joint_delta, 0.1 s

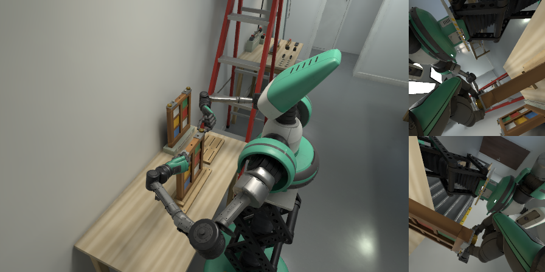R joints 50 50 -53 85 144 -97 -172, 403 -117 334, 9 97 -24, -100 9 0, 12, tips 15 28 124, 15 66 126, 6 43 74, -10 40 66, -22 39 60. L joints 34 68 -45 106 149 -67 -172, 398 128 333, 48 -84 -24, 87 49 0, 12, tips 15 -28 124, 15 -65 126, 6 -44 74, -10 -40 66, -21 -39 60. Torso joints 365. Base. Camera -33 886 1158, 30 -72 -62, -90 -43 5

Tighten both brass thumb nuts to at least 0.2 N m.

R500500500500500500500488t504537482i507464481m500500497r500500498l501500497 L500500500500500500500488t503469487i506531485m500500498r500500498l500500498 B500500500
